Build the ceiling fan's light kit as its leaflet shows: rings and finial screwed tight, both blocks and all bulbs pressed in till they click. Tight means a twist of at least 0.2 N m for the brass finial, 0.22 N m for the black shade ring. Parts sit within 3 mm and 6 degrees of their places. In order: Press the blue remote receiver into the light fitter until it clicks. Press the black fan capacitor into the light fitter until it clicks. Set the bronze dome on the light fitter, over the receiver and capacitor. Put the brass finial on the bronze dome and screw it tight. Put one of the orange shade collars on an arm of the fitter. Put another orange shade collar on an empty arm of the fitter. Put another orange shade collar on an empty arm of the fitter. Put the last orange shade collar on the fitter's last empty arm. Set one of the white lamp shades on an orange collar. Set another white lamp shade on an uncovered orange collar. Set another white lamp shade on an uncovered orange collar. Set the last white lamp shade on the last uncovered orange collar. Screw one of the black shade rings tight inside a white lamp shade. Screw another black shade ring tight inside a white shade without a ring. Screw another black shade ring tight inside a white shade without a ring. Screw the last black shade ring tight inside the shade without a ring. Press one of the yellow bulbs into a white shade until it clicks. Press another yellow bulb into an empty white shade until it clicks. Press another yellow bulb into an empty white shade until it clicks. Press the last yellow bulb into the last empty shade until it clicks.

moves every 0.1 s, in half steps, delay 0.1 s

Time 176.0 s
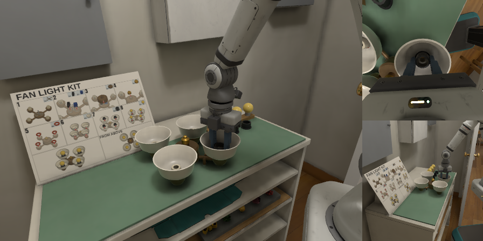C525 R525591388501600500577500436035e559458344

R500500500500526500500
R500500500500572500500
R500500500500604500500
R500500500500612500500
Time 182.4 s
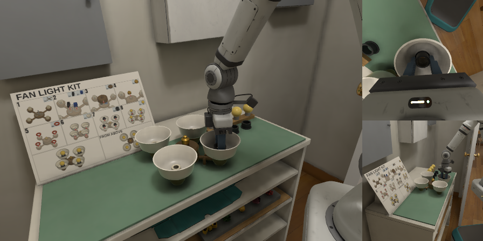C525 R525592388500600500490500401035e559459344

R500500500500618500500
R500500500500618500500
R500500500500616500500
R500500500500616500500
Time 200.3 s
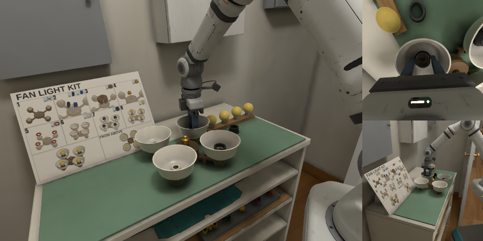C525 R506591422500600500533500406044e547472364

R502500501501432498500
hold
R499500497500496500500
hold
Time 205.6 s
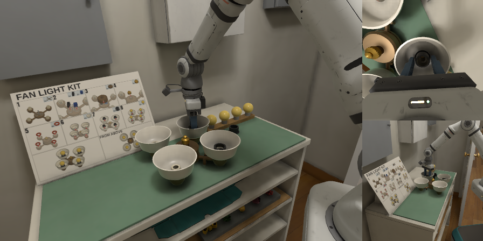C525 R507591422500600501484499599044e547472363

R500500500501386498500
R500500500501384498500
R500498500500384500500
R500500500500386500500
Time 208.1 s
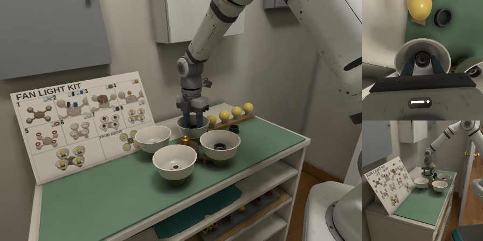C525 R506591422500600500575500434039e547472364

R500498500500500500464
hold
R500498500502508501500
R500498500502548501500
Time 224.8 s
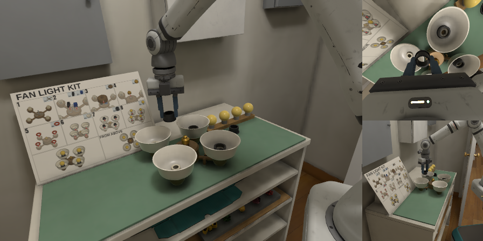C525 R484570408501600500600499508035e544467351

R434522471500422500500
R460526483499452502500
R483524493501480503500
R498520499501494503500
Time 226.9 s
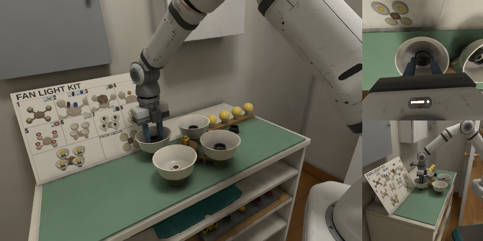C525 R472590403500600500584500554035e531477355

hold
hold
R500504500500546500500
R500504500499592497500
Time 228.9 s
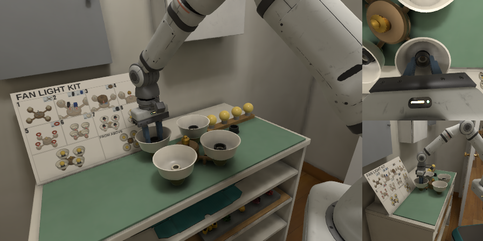C525 R472590403501600500413501450035e530477356

R503504499498612499500
R503504499498612499500
R503504499498612499500
R503504499500610500500
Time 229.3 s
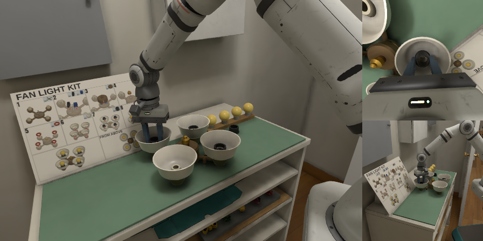C525 R472590403501600500404501530035e530477356

R503504499500610500500
R501504498498612499500
R501504498498612499500
R501504498500610500500
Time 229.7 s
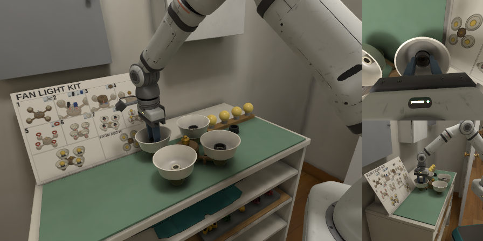C525 R472590403501600500457500590035e530477356

R501504498500610500500
R501504498498604499500
R501504498498566499500
R501504498500526500500
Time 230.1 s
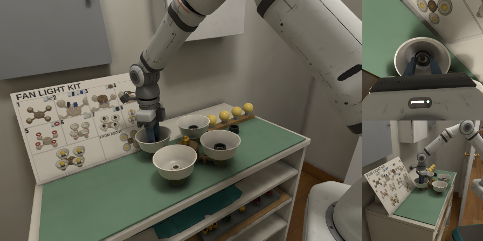C525 R473590403501600500534500594035e530477356

hold
hold
R500504500498500499510
R500504500498500499509
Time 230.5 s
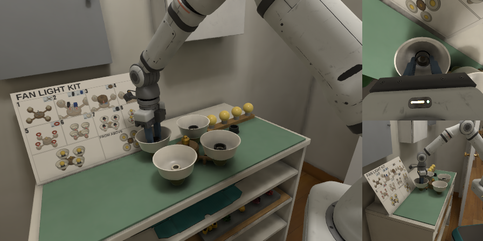C525 R472590403501600500544500590035e530477356

hold
hold
R503498499500492500500
R501498498500452500500
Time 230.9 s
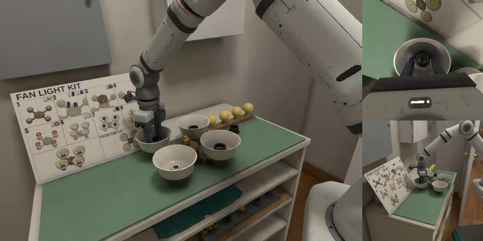C525 R472591403501600499544500590044e530478356

R500498500499410502500
R500498500499390502500
R500500500499386502500
R500500500500384500500
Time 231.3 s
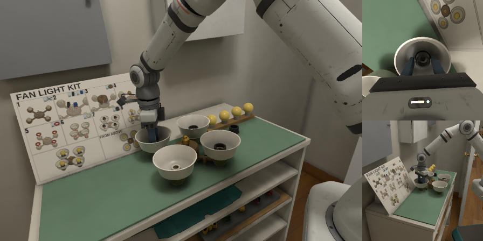C525 R473591403501600499490501600044e530477356

R500500500500386500500
R500500500499386502500
R500500500499386502500
R502500501500386500500
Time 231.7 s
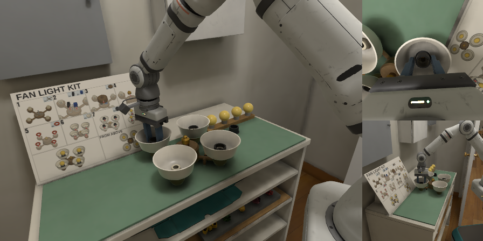C525 R472591403501600499418501558044e530478356

R500500500500384500500
R500500500499384502500
R500498500499386502500
R501498498500386500500
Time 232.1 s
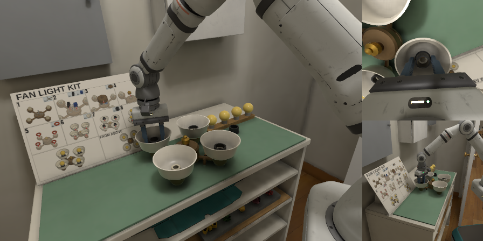C525 R472591403501600499403501476044e530478356

R501500498500386500500
R500500500500386500500
R502500501500386500500
R500500500499386502500
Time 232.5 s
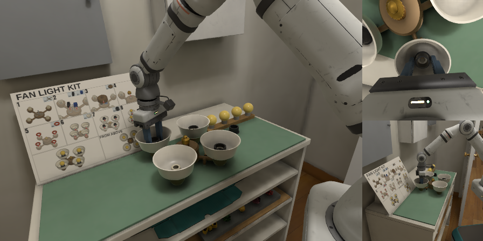C525 R473591403501600499455500411044e530477356

R500500500499386502500
R500498500500384500500
R500498500500384500500
R500500500499386502500
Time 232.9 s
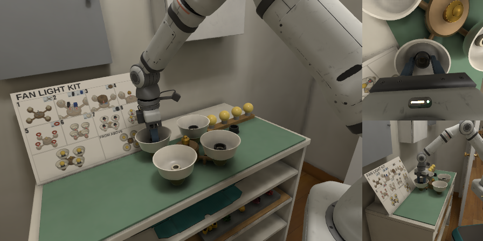C525 R473591403501600499538499407044e530477356

R502500501499394502500
R500500500502434501500
R500500500502476501500
R500500500500496500500
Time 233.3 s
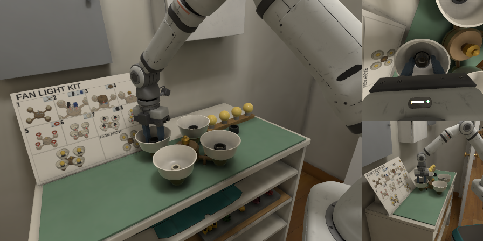C525 R473591403501600500589499454044e530477356

hold
R500500500500500500460
R501500498500500500460
R501498498500500500460
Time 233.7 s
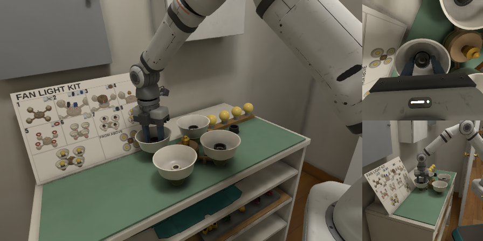C525 R473591403501600500590499456044e530477356

R501498498500502500463
R503498499500508500500
R503498499500548500500
R503498499500590500500
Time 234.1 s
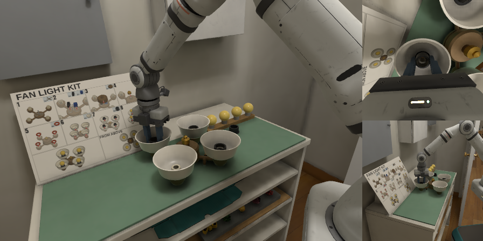C525 R472591403501600500589499454035e530477356

R503498499500612500500
R503498499501616498500
R503498499499616497500
R503498499498616499500
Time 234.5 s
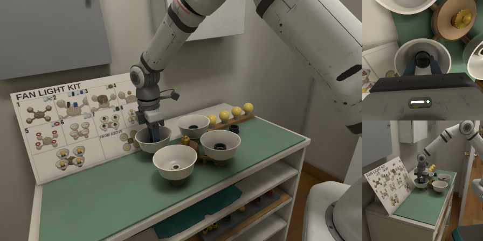C525 R472591403500600500534500406035e530477356

R503498499501616498500
R503498499499614497500
R503498499498614499500
R503498499499616497500
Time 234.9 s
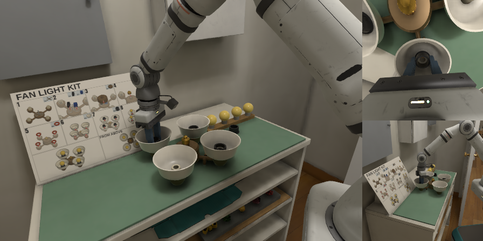C525 R472591403500600500451500413035e530477356

R503498499499616497500
R503498499498614499500
R503498499498614499500
R503498499499616497500
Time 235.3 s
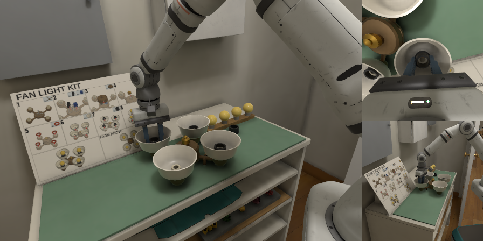C525 R472591403500600500402500480035e530477356

R503498499499616497500
R503498499498614499500
R503498499498614499500
R503498499498614499500
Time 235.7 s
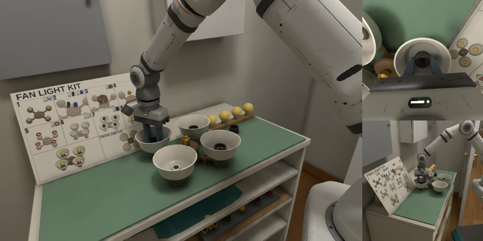C525 R472591403500600500421500561035e530477356

R503498499498614499500
R503498499498616499500
R503498499498616499500
R503498499498606499500
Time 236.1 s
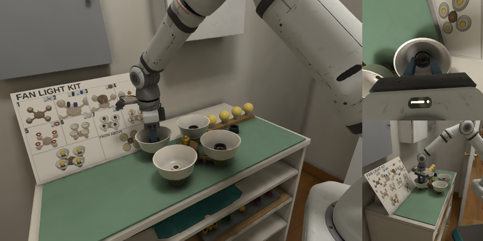C525 R472591403500600500494500600035e530477356

R503498499498566499500
R503498499498524499500
hold
hold
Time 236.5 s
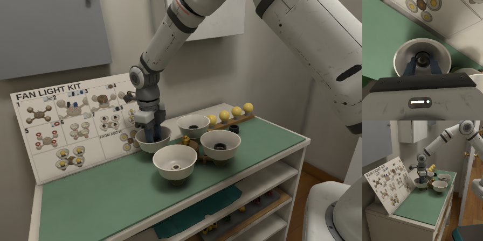C525 R472592403501600500544499590035e530477356

R503498499498500499510
R503498499498500499509
hold
hold
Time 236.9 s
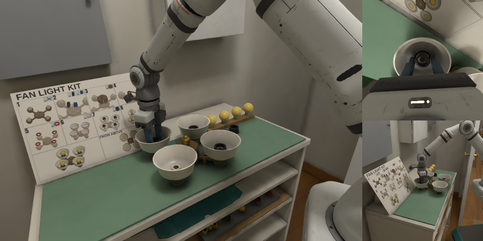C525 R473591403501600500545500590045e530477356

R498500499500492500500
R500498500499452502500
R500498500499410502500
R500500500500390500500
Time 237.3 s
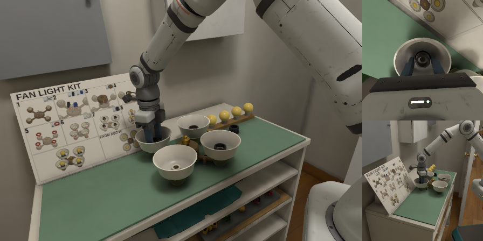C525 R473591403501600500531500595044e530477356

R500500500500386500500
R500500500500384500500
R500500500499384502500
R501500498499386502500
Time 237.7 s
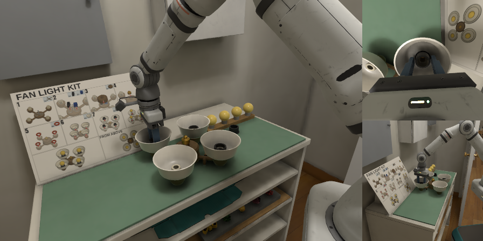C525 R473591403501600500450501586044e530478356

R500500500500386500500
R500498500500386500500
R500498500500386500500
R502500501500386500500
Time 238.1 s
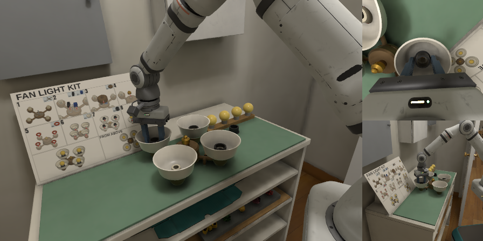C525 R472591403501600500402501519044e530478356

R500500500500384500500
R500500500500384500500
R500498500499386502500
R501498498499386502500
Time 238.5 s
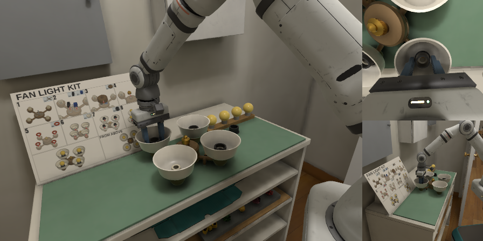C525 R472591403501600500422501437044e530478356

R500500500500386500500
R500500500500386500500
R500500500500386500500
R502500501500386500500
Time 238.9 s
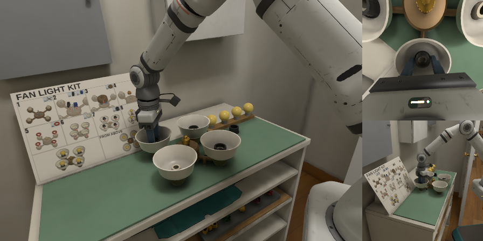C525 R472591403501600499496499400044e530478356

R500500500500384500500
R500500500499384502500
R501498498499394502500
R503498499500434500500
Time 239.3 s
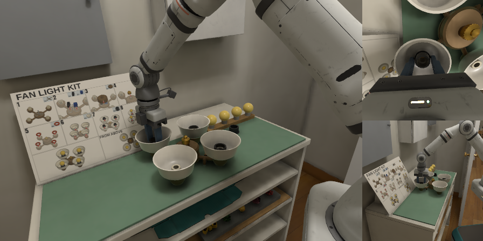C525 R472591403501600499573499432044e530478356

R500500500500476500500
hold
hold
R500498500502500501460
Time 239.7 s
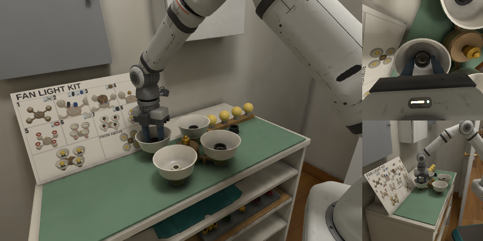C525 R473591403501600499590499456044e530478356

R500498500500500500460
R500500500500500500460
R502500501500500500464
R502500501500508500500
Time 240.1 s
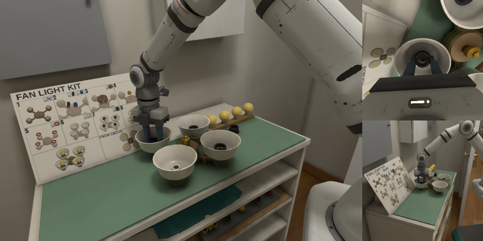C525 R472591403501600499590499456035e530478356

R502500501500548500500
R502500501501590498500
R502500501501612498500
R502500501501616498500
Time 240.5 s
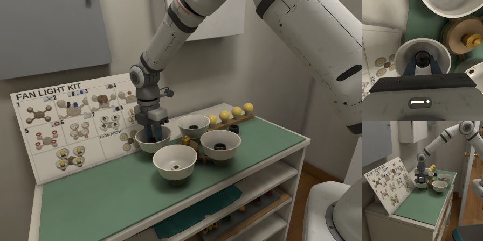C525 R472591403501600499570499429035e530478356

R503500499501614498500
R503500499501614498500
R503500499499614497500
R503500499499614497500
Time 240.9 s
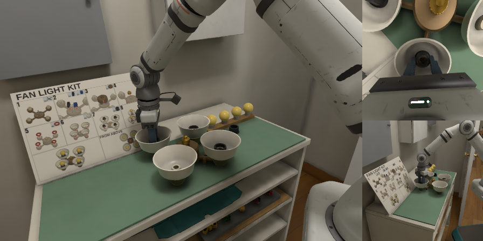C525 R472591403500600500491500400035e530477356

R503500499499614497500
R503500499499616497500
R503500499499616497500
R503500499499614497500
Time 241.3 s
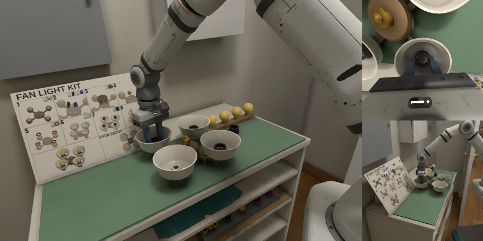C525 R472591403500600500419500441035e530477356

R501500498499614497500
R501500498499614497500
R501500498498614499500
R501500498498614499500
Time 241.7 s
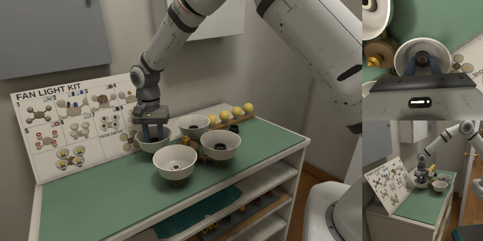C525 R472591403500600501403500523035e530477356

R501500498496616498500
R501500498498616499500
R501500498498614499500
R501500498498614499500
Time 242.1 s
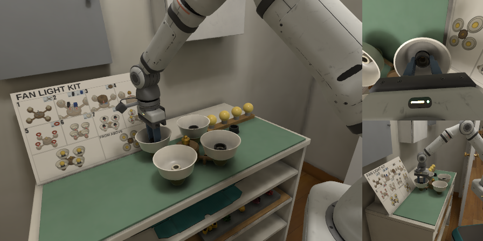C525 R473591403501600501453500589035e530477356

R501500498498616499500
R501500498498608499500
R500500500497566501500
R500500500497524501500
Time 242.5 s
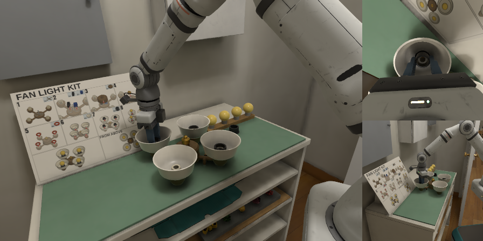C525 R473591403501600500535499594035e530477356

hold
hold
R500500500497500501510
R500500500497500501509
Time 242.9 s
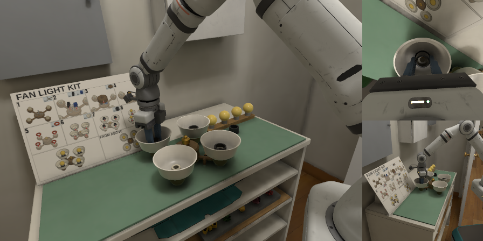C525 R473591403501600500544499590035e530478356

hold
hold
R501500498500492500500
R501500498500454500500
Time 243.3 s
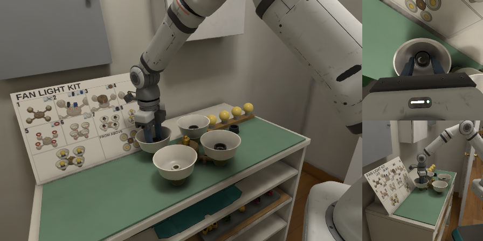C525 R473592403501600500544500590044e530478356

R500498500500412500500
R500498500499392502500
R500500500499388502500
R500500500500388500500
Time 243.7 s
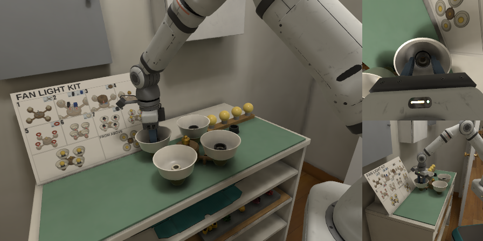C525 R473592403500600499481501598044e530478356

R500500500500388500500
R500500500500388500500
R502500501500388500500
R500498500500388500500
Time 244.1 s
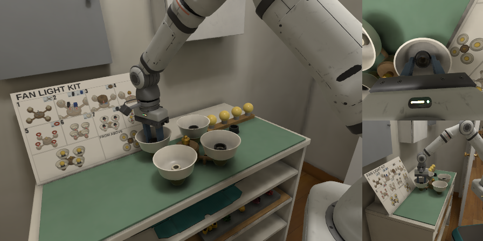C525 R473592403501600500414501552044e530478356

R500498500499388502500
R500500500499388502500
R502500501500388500500
R500500500500388500500
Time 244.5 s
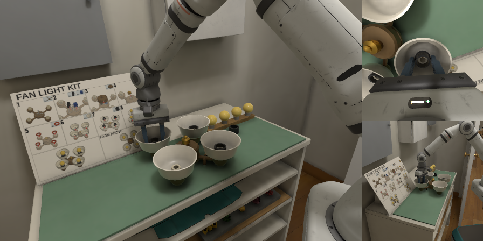C525 R473592403500600500404500471044e530478356

R501498498500388500500
R501500498500388500500
R500500500500388500500
R500500500500388500500
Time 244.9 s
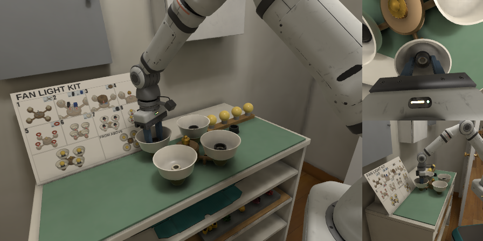C525 R473592403501600499458500409044e530478356

R500500500500388500500
R500498500500388500500
R500498500499396502500
R500500500499434502500
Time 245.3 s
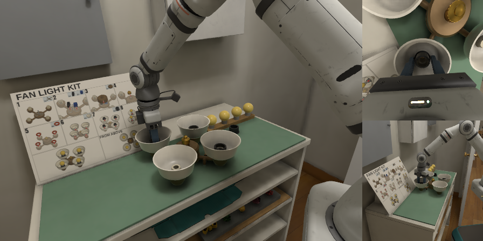C525 R472591403501600500539499408044e530478356

R502500501500476500500
hold
hold
R501500498500500500460
R501500498500500500460
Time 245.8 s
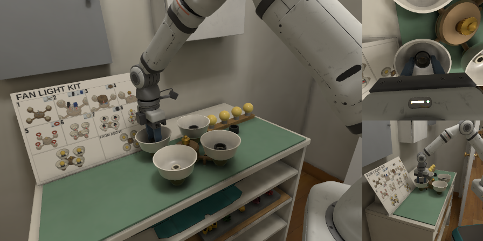C525 R473592403501600499556499417044e530478356

R500500500500500500460
R500498500500502500464
R500498500500510500500
R500498500500548500500
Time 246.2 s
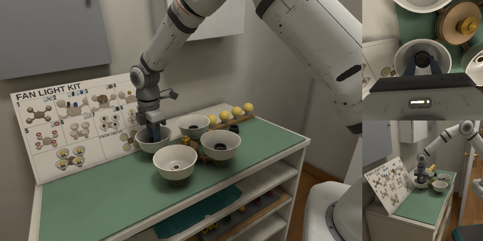C525 R473592403501600499556499417035e530478356

R500498500500592500500
R500498500501612498500
R500498500501616498500
R500498500501616498500
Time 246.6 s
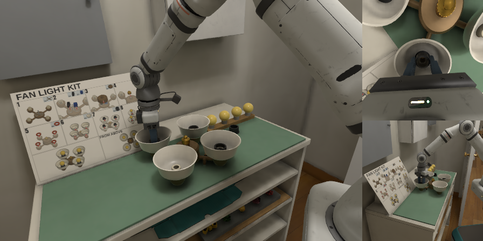C525 R473592403501600499502499400035e530478356

R500498500501616498500
R500498500501616498500
R500498500499618497500
R500498500499618497500
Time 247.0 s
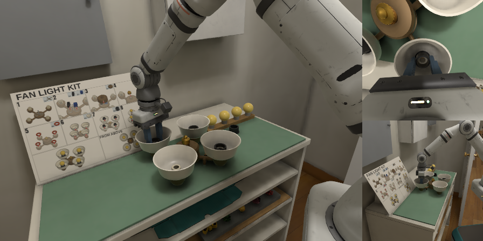C525 R473592403500600500425500434035e530477356

R502498501499616497500
R502498501499616497500
R502498501499616497500
R502498501499616497500
